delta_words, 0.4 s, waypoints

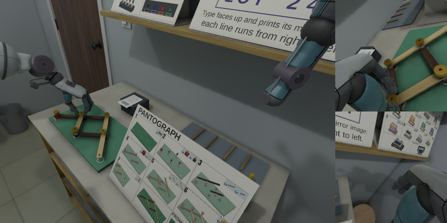R 192 87 173, 0 100 -1, 100 0 7, 119, tips 21 -14 152, 30 130 154, 6 130 155. L -399 540 728, 0 100 0, -99 0 -15, 18, tips 22 -40 153, 34 -78 155, 9 -77 155. Base. Camera 609, 3 58 81, 100 -6 0

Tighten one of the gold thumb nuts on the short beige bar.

R away 1 tipaway 0t500500500 L right 1 down 1 away 1 cw 44 close 15t500488497i499505498m500504498 B500500500
